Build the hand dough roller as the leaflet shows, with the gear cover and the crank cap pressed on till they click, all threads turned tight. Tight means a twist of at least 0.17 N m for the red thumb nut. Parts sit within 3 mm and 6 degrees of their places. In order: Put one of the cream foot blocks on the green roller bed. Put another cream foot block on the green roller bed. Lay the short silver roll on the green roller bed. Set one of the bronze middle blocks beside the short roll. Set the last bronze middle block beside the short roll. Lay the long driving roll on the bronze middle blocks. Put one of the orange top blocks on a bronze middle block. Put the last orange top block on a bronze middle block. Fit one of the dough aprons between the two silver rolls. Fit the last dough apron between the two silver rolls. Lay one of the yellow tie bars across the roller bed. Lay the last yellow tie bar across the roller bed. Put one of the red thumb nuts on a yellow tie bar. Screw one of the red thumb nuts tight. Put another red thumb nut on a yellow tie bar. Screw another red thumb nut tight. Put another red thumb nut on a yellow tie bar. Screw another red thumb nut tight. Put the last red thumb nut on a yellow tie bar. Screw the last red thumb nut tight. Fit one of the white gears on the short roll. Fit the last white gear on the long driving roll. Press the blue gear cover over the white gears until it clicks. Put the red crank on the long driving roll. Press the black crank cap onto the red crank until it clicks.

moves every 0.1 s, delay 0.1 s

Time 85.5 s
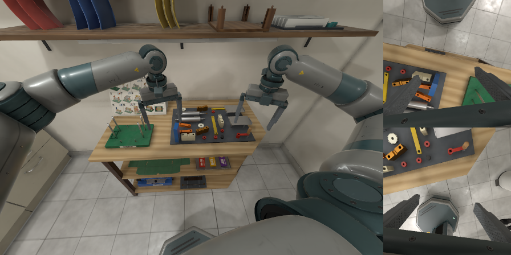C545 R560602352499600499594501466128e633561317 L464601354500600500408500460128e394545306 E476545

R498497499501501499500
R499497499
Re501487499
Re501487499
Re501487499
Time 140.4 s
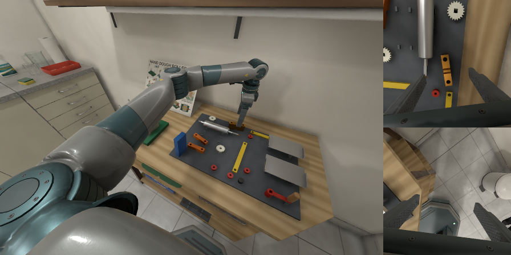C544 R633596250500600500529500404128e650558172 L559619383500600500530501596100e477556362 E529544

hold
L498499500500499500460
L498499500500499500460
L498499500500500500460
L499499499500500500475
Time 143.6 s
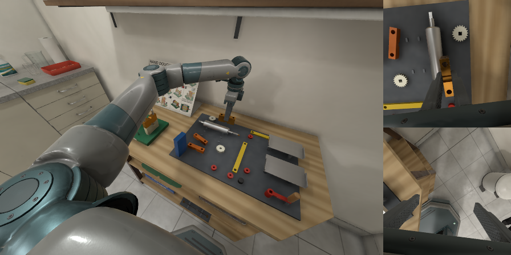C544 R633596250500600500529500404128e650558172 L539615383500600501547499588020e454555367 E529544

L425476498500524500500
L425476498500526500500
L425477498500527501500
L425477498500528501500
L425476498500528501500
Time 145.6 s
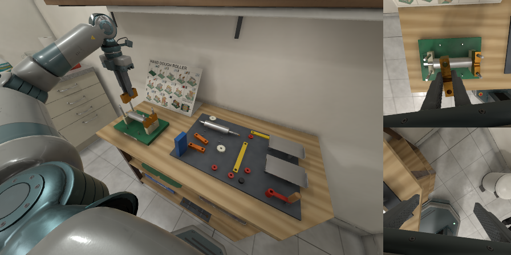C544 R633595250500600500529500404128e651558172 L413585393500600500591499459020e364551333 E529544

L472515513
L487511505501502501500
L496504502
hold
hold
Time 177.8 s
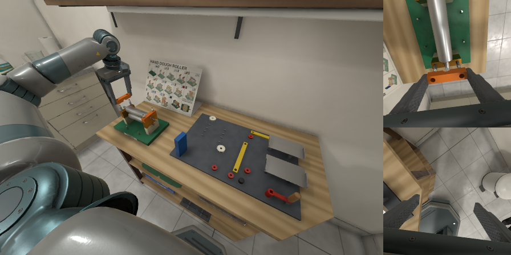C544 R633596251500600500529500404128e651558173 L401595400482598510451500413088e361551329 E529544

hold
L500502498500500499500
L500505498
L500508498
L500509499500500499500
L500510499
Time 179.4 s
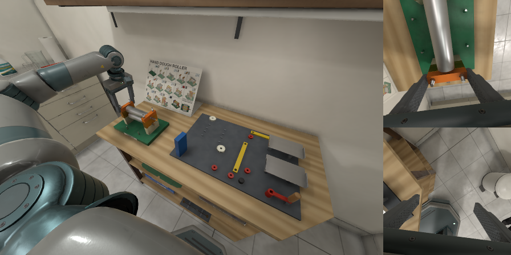C544 R633596250500600500529500404128e651558172 L401608399483598510451500413088e359553327 E529544

L501500499500500500513
hold
hold
hold
L499497499
L499488499
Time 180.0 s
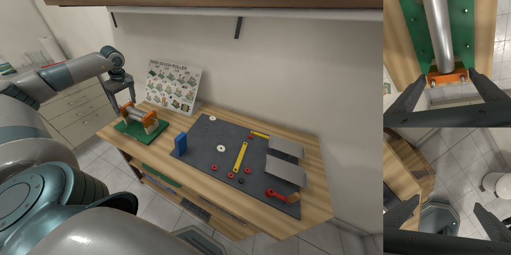C544 R633596251500600500529500404128e651558173 L401608399483598510451500413101e359553328 E529544

L501478498
L508469495500502500500
L519467490499504500500
L536474482498507500500
L553483475498510500500e516490517
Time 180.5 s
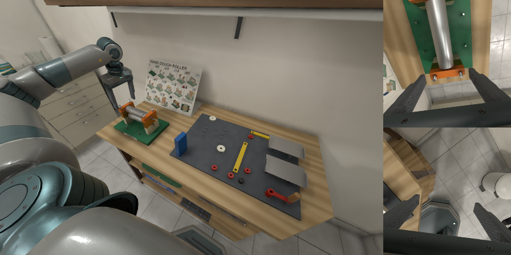C544 R633596251500600500529500404128e651558173 L403600398483598510449500414101e360552329 E529544

L565490468497513500500
L570491465496514499500
L572491464496516499500
L572492464495518499500
L573493464495520499500
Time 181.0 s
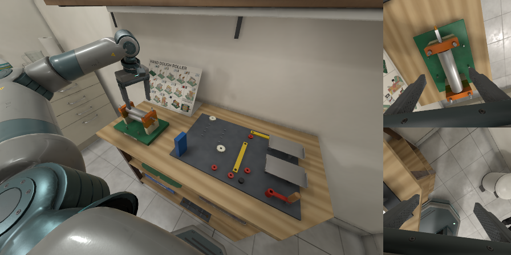C544 R633596251500600500529500404128e651558173 L430594386485598509434497425101e369548338 E529544

L573494463495520499500e544486533
L573495463495521498500e547486532
L573496463495522498500e551484531
L573498464495523498500
L574501464496523498500
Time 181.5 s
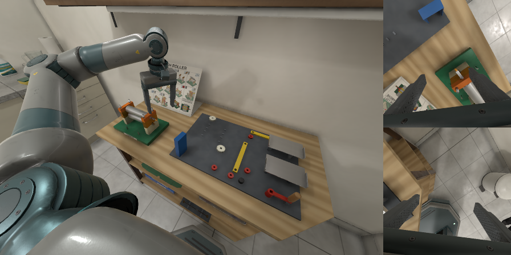C544 R633595250500600500529500404128e651558173 L461591370488599507415493448101e387542352 E529544

L574503464496523498500
L573505463496524498500
L573506463496524498500e571495521
L572508464496524497500e572496516
L572510464496523497500
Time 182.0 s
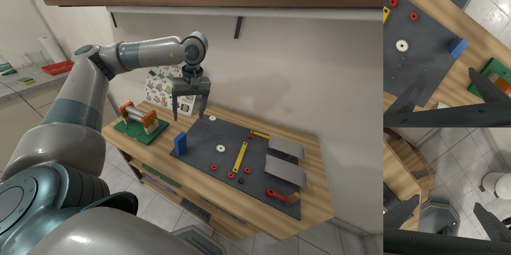C544 R633596250500600500529500404128e650558172 L493593355492600505402493482101e416539363 E529544

L572512464497523497500
L572514465497522497500
L571515465497521497500
L570516466498520497500e574510496
L570517465498519497500e574510491
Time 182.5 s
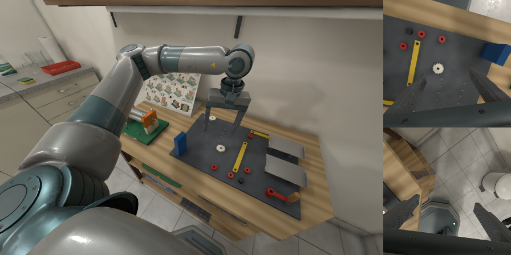C544 R633595250500600500529500404128e650558173 L525598339495600502401495516101e448540367 E529544

L570517465499518497500e572510487
L570517466499516497500
L568516467499514497500
L563515470499512497500
L548512476499509498500
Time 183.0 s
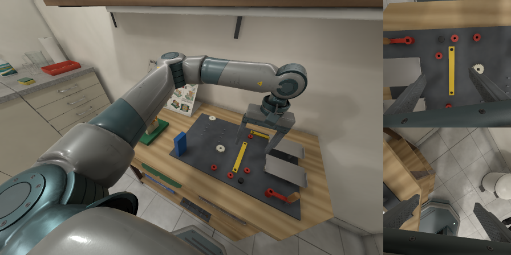C544 R633596250500600500529500404128e650558173 L555606324498600500409498541101e480544361 E529544

L533508484500506498500
L517504492
hold
hold
hold
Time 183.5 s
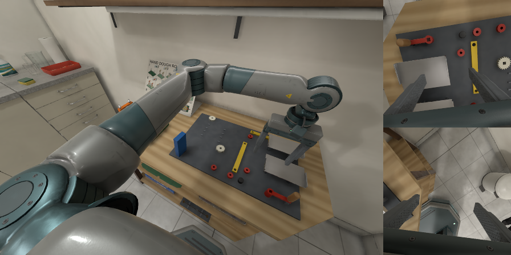C544 R632596250500600500529500404128e650558173 L569609317500600500413500549101e493547355 E529544

hold
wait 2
L498499500
L497499501
hold
hold
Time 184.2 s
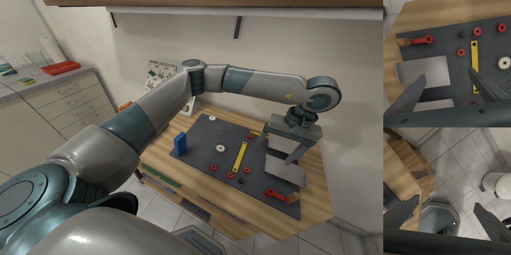C544 R633596250500600500529500404128e650558173 L569609317500600500413500549101e493547355 E529544

hold
hold
L499499499500500500460
L499499499500500500460
L499499499500500500460
L498499500500500500464
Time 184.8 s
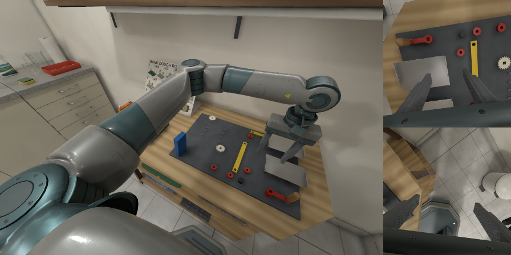C544 R633596250500600500529500404128e650558173 L569609318500600500413500549061e493547355 E529544

hold
hold
L499502499
L499509499
L499516499
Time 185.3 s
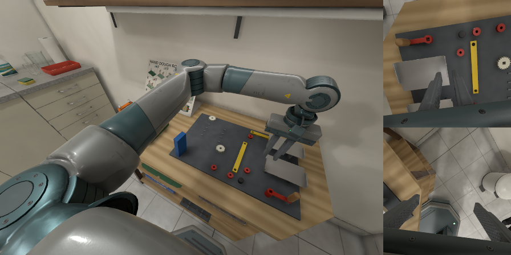C544 R633596250500600500529500404128e650558173 L569610318500600500413500549025e493547355 E529544

L498521500
L498521500
L499518500
L499512499
L499506499
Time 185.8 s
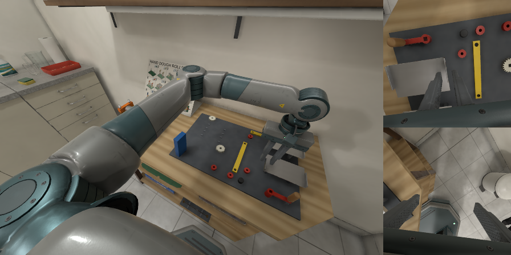C544 R633596250500600500529500404128e650558173 L569618318500600500413500549025e493553356 E529544

hold
hold
hold
L499499500500500500476
hold
hold
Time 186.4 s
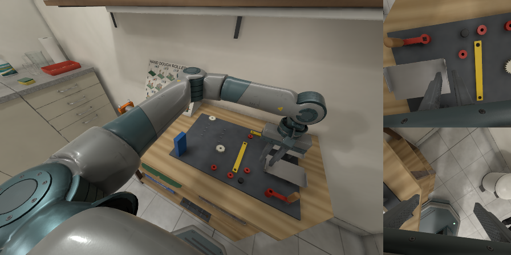C544 R633596250500600500529500404128e650558173 L569620318500600500413500549019e493554356 E529544

hold
L498497499
L498488499
L498478500
L493468504500497499500
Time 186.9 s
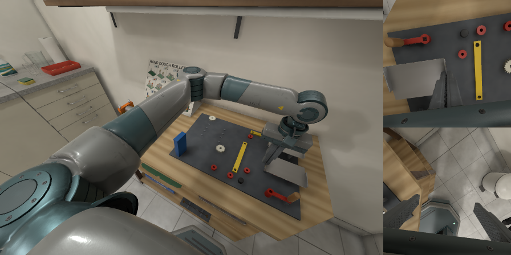C544 R633596250500600500529500404128e650558173 L569618317499600500413500549003e493553355 E529544

L485465509500493499500
L469472519500485499500
L453481528500478500500
L441489536500470500500
L436491540499464500500e432493521
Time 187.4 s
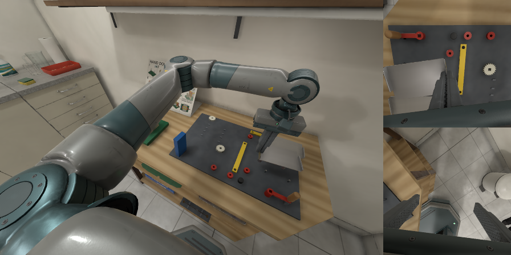C544 R632596250500600500529500404128e650558173 L558607325500600501405500532003e483546360 E529544

L433492541499458500500
L433492541499454500500
L433492541500451501500
L433492542500449501500
L433492542500447501500
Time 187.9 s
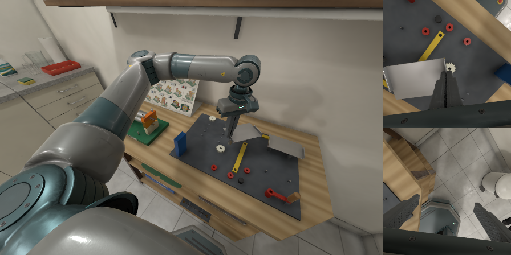C544 R633596250500600500529500404128e650558172 L530604343500600500406500466003e452544367 E529544

L433492542500446500500e425497495
L433492542500445500500e428497491
L433492541500445500500e432497487
L433492541501444500500e436499484
L433492542501445500500e439500481
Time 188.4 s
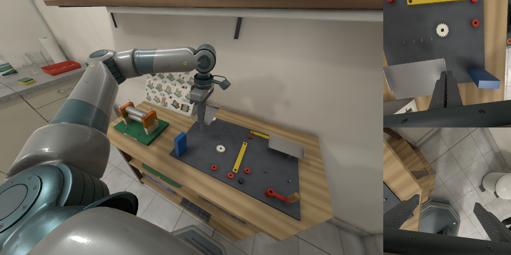C544 R633596250500600500529500404128e650558172 L501601362500600499461499408003e420543365 E529544

L433492542501446501500e442500479
L433492542500447501500
L433492542501450501500
L433493542501452501500
L433494542501456500500
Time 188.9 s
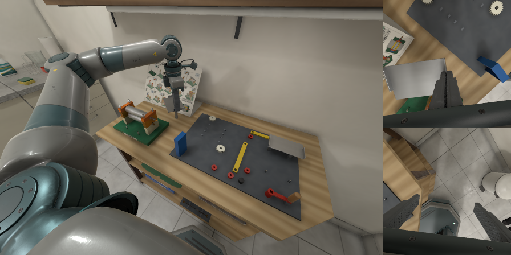C544 R633595250500600500529500404128e650558172 L473598380500600499540499408003e395543356 E529544

L435497541501459500500
L441507537501465501500
L450518531501472501500e480508487
L467524520501480501500e488506492
L481525510501487501500
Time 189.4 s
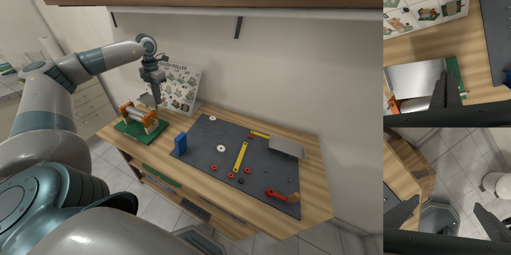C544 R633596250500600500529500404128e651558172 L447601397501600499583499444003e380547347 E529544

L493516503
hold
hold
hold
hold
L500499500
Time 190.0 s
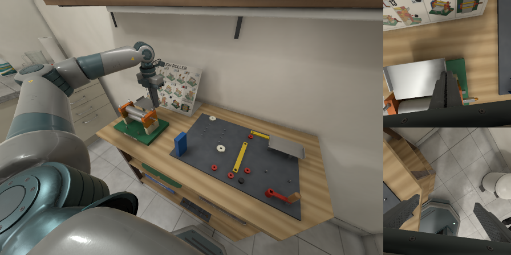C544 R633596250500600500529500404128e651558172 L444606398500600500587499451003e378548346 E529544

L499501497501500501500
L496504491502500501500
L494507488503500501500
L495509490502500500500
L497509495
L499510498
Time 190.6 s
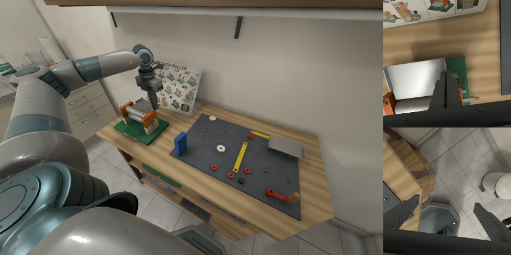C544 R633596250500600500529500404128e651558172 L443609396500600502587501451003e375549344 E529544

L500510499
L499510499
L499509499
L499509499
L499507499
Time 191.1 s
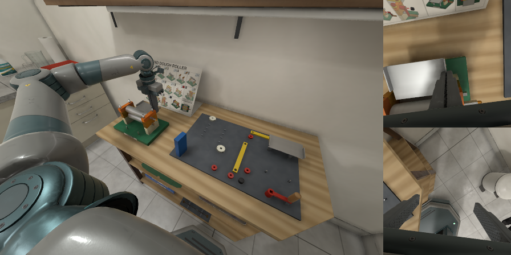C544 R633596250500600500529500404128e651558172 L443614396500600502587501451003e374551343 E529544

hold
hold
L499500499500500500523
hold
hold
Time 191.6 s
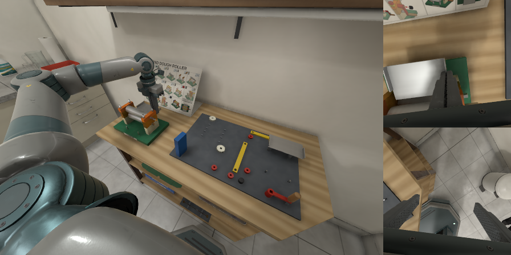C544 R633596250500600500529500404128e650558172 L443616396500600502587501451008e374552343 E529544

hold
L500498499
L501489499
L504478498
L516474494
L530478489
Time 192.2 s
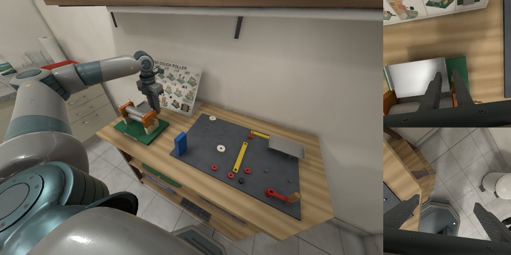C544 R633596250500600500529500404128e651558172 L443613395500600502587501451026e375551343 E529544

L549487483
L563495478e540490527
L573499475
L576500474
L576500473499500500500
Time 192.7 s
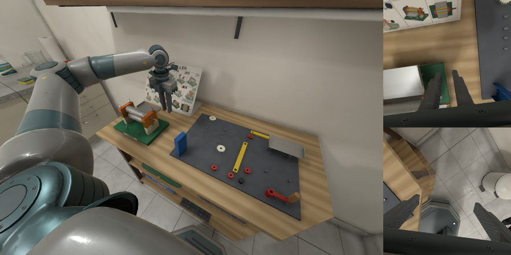C544 R633596250500600500529500404128e651558172 L464608388500600502587501451026e387547352 E529544

L576501473e561493527
L576501473
L576501473
L576500473
L575500474
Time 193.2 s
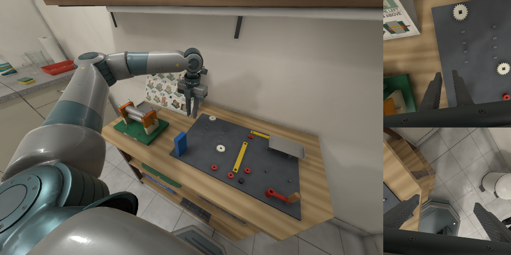C544 R633595250500600500529500404128e650558172 L497608377499600501587502451026e414544364 E529544

L575500474e573495509
L575500474
L575501474500500499500
L575500474
L575501474
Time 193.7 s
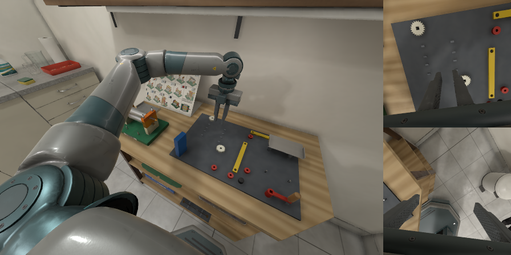C544 R633596250500600500529500404128e650558172 L531608366499600501587501451026e446542367 E529544

L575500474500500499500
L575501474
L575501474500500499500
L572501475
L567500477
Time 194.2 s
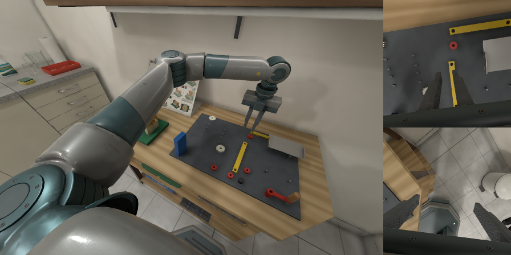C544 R633596250500600500529500404128e650558172 L564609354499600500587501451026e480543361 E529544

L552499482
L535499488
L517499494
hold
L500499500500500499500
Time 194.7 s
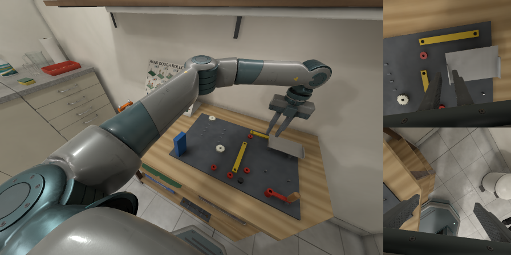C544 R632596250500600500529500404128e650558173 L585609347499600500587501451026e500544350 E529544

hold
L499499500
L499500500
L498506500
L497513499
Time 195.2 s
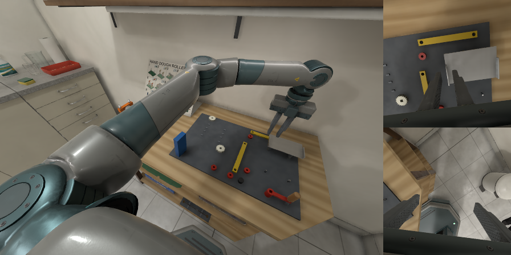C544 R632596250500600500529500404128e650558173 L586609347499600500587500451026e501544350 E529544

L497519499
L498521499
L498519499
L498515499
L499509500
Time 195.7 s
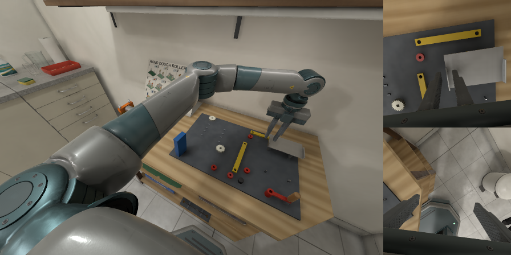C544 R632596250500600500529500404128e650557173 L585617347499600500587501451026e500548351 E529544

L499504500
hold
hold
L498499499500500500475
hold
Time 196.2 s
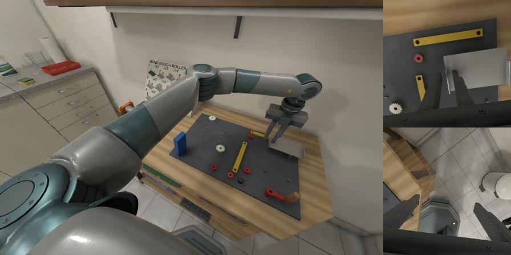C544 R632596250500600500529500404128e650558173 L585620347500600500587500451026e500550351 E529544

hold
hold
L499497500
L499488500
L498477499
L494463498
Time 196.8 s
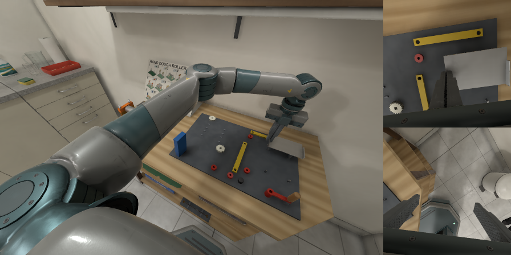C544 R632596250500600500529500404128e650557173 L585619347499600500587501451003e500549351 E529544

L486457496
L470460494
L454470490
L438480486e447485524
L429487484
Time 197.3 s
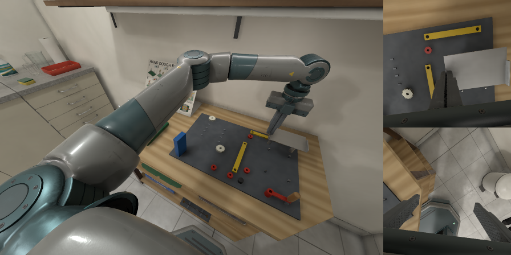C544 R632596250500600500529500404128e650558173 L577604345500600501587501451003e492540355 E529544

L424490483
L422492482
L422491483
L422491484
L422490486
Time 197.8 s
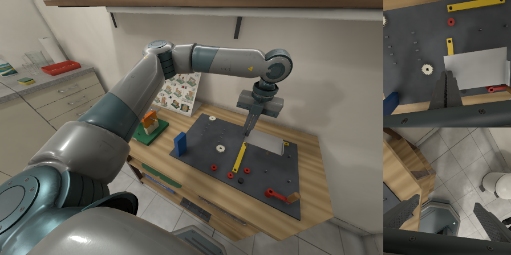C544 R633596250500600500529500404128e650558172 L546600338500600501587500451003e465536364 E529544

L422489489
L422487493
L422484496e424496496
L422482500499500500500e421496490
L423481504e419498485
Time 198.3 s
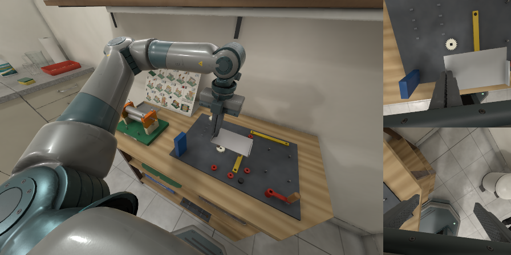C544 R633596250500600500529500404128e650558172 L513595334500600501587500451003e434534366 E529544

L425478510e420501480
L426477515e421504475
L427478520e423507470
L427480523
L427484526
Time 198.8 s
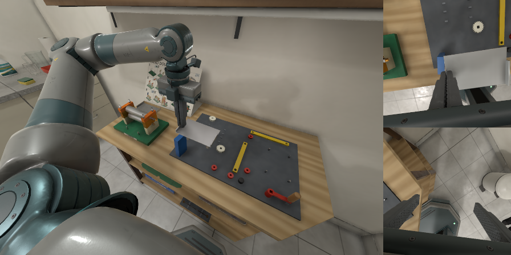C544 R633596250500600500529500404128e650558172 L481586339501600500587500450003e399534357 E529544

L427487528
L427491529
L427494530
L427497531
L427500532
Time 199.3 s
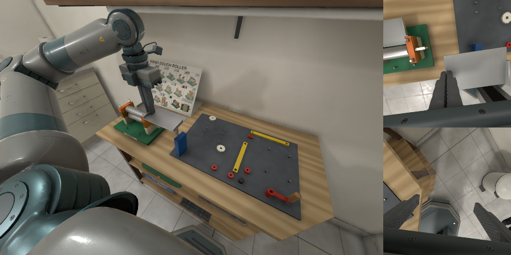C544 R633595250500600500529500404128e651558173 L450581352501600500587499450003e371543340 E529544

L428503533
L429504534
L429506534
L429508533
L433517532
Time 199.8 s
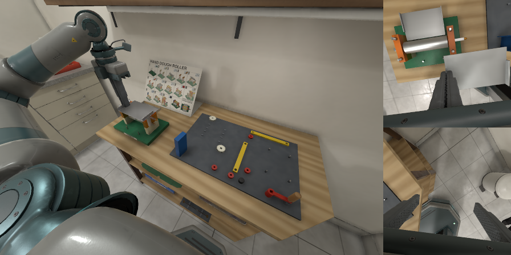C544 R633595251500600500529500404128e651558173 L420582366501600499587499451003e356551323 E529544

L439529529
L452544522
Re499500501 L466554515e488511480
L481550508
L492538503
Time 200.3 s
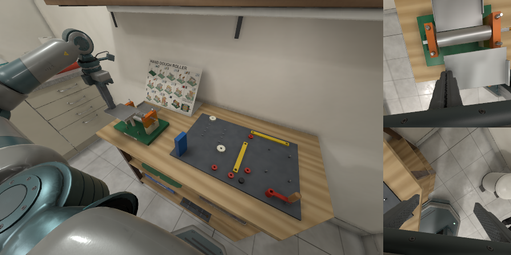C544 R633595251500600500529500404128e651557173 L396596378500600499587500451003e349555313 E529544

L497521500
hold
hold
L500499499
hold
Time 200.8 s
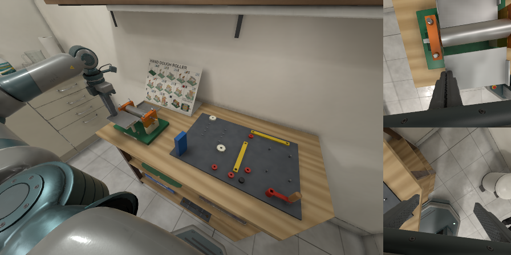C544 R633595251500600500529500404128e651557173 L394606379500600500587500451003e348556310 E529544

hold
hold
L501498499
L502498499
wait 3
L504502504
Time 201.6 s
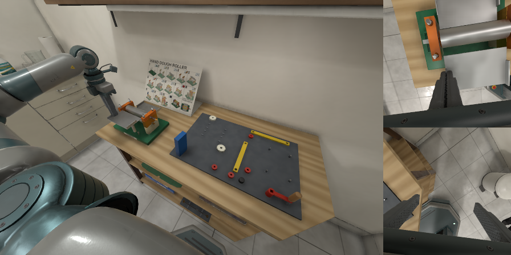C544 R633595251500600500529500404128e651557173 L394606379500600500587500451003e348555310 E529544

L507506508500500499500
L507509509
L504509505
L501509501
L500509498
